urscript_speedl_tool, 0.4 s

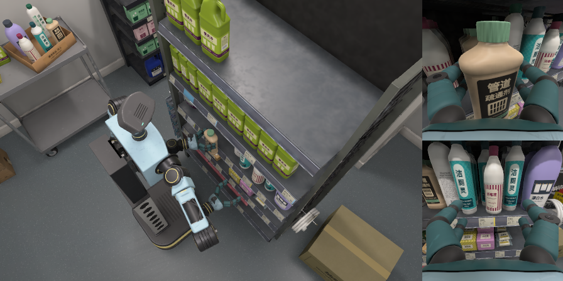R 60 1549 538, 81 0 59, 59 0 -81, 98, tips 18 -57 131, 19 57 131, -19 57 131, -19 -57 131. L -43 1512 831, 98 0 22, 22 0 -98, 79, tips 18 48 131, 19 -47 131, -19 -47 131, -19 47 131. Base. Camera 1655, -3 88 48, 100 3 0

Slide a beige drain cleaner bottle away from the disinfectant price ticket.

speedl(in_tool([0.000, 0.000, 0.002, 0.00, 0.00, 0.00]), a=5) # right
rq_move(32) # right
set_thumb([0.000, 0.000, 0.000]) # right
set_index([0.000, 0.000, 0.000]) # right
set_middle([0.000, 0.000, 0.000]) # right
set_ring([0.000, 0.000, 0.000]) # right
speedl(in_tool([-0.002, -0.029, 0.132, 0.04, 0.01, 0.00]), a=5) # left
rq_move(109) # left
set_thumb([0.000, 0.000, 0.000]) # left
set_index([0.000, 0.000, 0.000]) # left
set_middle([0.000, 0.000, 0.000]) # left
set_ring([0.000, 0.000, 0.000]) # left
set_base([0.000, 0.000, 0.000])
